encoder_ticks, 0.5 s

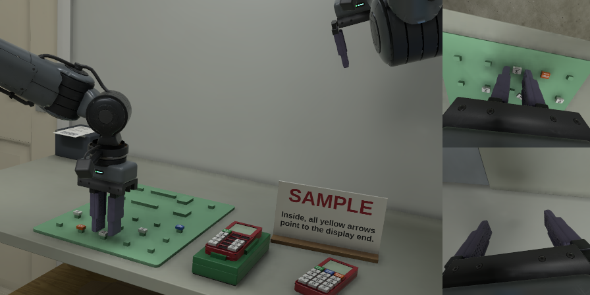R joints 30 8 -24 93 -13 -108 22, 595 -187 364, 30 -30 -91, -11 93 -34, 94. L joints -18 24 -27 98 -31 -67 63, 227 182 28, 0 0 -100, 0 100 0, 24. Torso joints 785. Base. Camera -502 -337 406, 90 38 -24, 40 -91 8
2394,2141,1780,3102,1899,824,2297,94,1841,2319,1738,3162,1694,1284,2768,24,785,0,0,2048

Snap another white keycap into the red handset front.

2394,2141,1780,3102,1899,824,2297,94,1836,2317,1745,3171,1687,1277,2770,8,785,0,0,2048
